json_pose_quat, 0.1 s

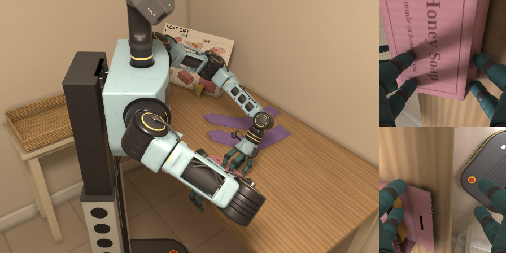R 267 -25 36, 24 17 -96, -79 -55 -29, 79, tips 19 -48 131, 19 47 131, -19 47 131, -19 -56 130. L 364 86 65, -49 -34 -80, 66 46 -59, 65, tips 19 41 131, 19 -40 131, -19 -41 131, -19 41 131. Base. Camera 140 -907 1032, 4 79 -61, 100 -4 3
{"right": {"position": [0.267, -0.025, 0.036], "rotation": [0.131, -0.877, 0.458, -0.066], "gripper": 0.079, "thumb": [0.019, -0.048, 0.131], "index": [0.019, 0.047, 0.131], "middle": [-0.019, 0.047, 0.131], "ring": [-0.019, -0.056, 0.130]}, "left": {"position": [0.364, 0.086, 0.065], "rotation": [0.144, -0.442, -0.841, 0.277], "gripper": 0.065, "thumb": [0.019, 0.041, 0.131], "index": [0.019, -0.040, 0.131], "middle": [-0.019, -0.041, 0.131], "ring": [-0.019, 0.041, 0.131]}, "base": [0.000, 0.000, 0.000]}

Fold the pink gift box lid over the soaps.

{"right": {"position": [0.233, -0.036, 0.034], "rotation": [0.089, -0.882, 0.461, -0.044], "gripper": 0.103, "thumb": [0.019, -0.062, 0.131], "index": [0.019, 0.063, 0.131], "middle": [-0.019, 0.063, 0.131], "ring": [-0.019, -0.065, 0.131]}, "left": {"position": [0.363, 0.085, 0.065], "rotation": [0.145, -0.442, -0.840, 0.278], "gripper": 0.063, "thumb": [0.019, 0.039, 0.131], "middle": [-0.019, -0.039, 0.131], "ring": [-0.019, 0.040, 0.131]}}
